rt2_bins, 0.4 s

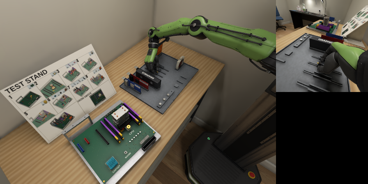R 166 -645 32, -8 41 -91, 98 19 0, 10, tips 15 29 124, 15 64 126, 7 43 74, -10 40 66. Base. Camera 724 -155 730, -40 -48 -78, -76 65 0

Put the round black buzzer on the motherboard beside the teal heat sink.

0 128 128 128 128 128 128 254 128 131 128 129 123 128 128 128 128 128 128 128 128 128 128
